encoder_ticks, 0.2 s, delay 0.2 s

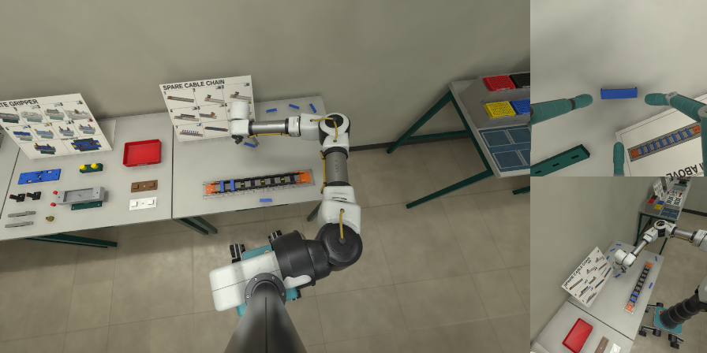R joints 82 29 -101 94 70 -79 47, 643 -120 55, 15 -12 -98, 92 38 10, 80, tips 0 -46 199, 41 23 200, -40 23 199. Torso joints 446. Base. Camera 36 -23 1095, 34 -10 -93, -28 -96 0
2976,2377,896,3114,2840,1154,2584,80,0,-46,199,41,23,200,-40,23,199,446,0,0,2048

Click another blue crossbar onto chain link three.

2960,2376,888,3100,2818,1179,2551,79,0,-47,199,41,24,199,-40,23,199,446,0,0,2048
